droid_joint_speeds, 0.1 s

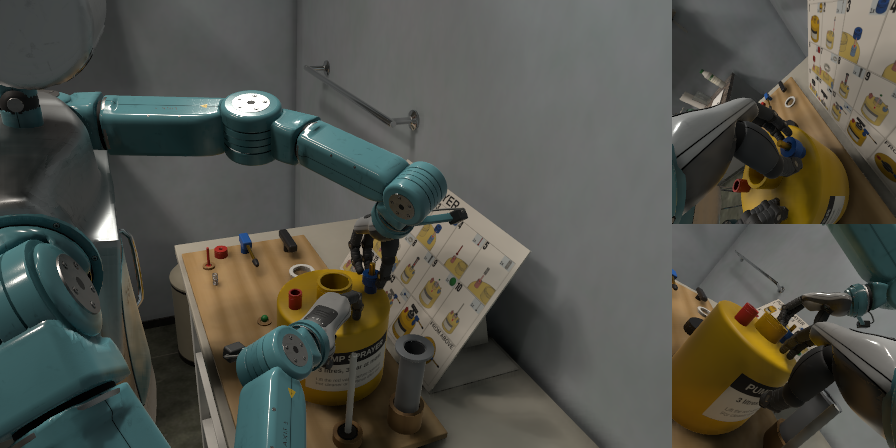R joints 31 44 -58 132 -1 -45 47, 426 -45 151, 44 34 -83, 65 52 55, 70, tips 15 4 124, 24 89 125, 6 90 126. L joints 98 -12 -103 49 84 -115 152, 518 36 199, -1 0 -100, 10 -100 0, 36, tips 15 -21 124, 24 -72 126, 7 -72 125. Torso joints 326. Base. Camera 143 -644 696, 36 81 -47, 92 -39 5

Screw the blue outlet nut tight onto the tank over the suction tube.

[0.00, 0.00, 0.00, 0.00, 0.00, 0.00, 0.00, 0.42, 0.000, 0.000, 0.000, 0.000, 0.000, 0.000, 0.000, 0.000, 0.000, -0.01, -0.05, -0.02, -0.18, 0.07, 0.00, 0.06, 0.73, 0.000, 0.000, 0.000, 0.000, 0.000, 0.000, 0.000, 0.000, 0.000, 0.000, 0.000, 0.000, 0.00]
